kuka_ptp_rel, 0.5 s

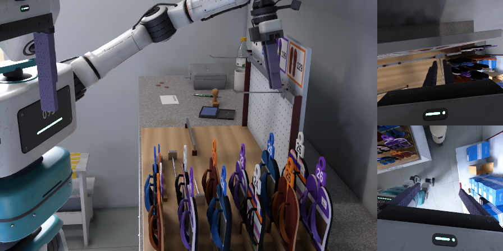R joints -2 140 39 86 -35 115 -151, 311 -312 1345, 0 0 -100, 0 -100 0, 128. L joints 128 38 -114 44 -62 96 28, 598 381 1232, 24 -14 -96, 35 -91 22, 19. Torso joints 392. Base. Camera 702 -836 1572, -25 90 -36, 96 28 1

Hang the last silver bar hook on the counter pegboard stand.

R: PTP_REL {A1 -0.04, A2 -0.07, A3 -0.04, A4 0.07, A5 -0.05, A6 -0.07, A7 -0.02}
L: PTP_REL {A1 4.31, A2 7.81, A3 0.18, A4 10.60, A5 3.48, A6 7.69, A7 -17.04}
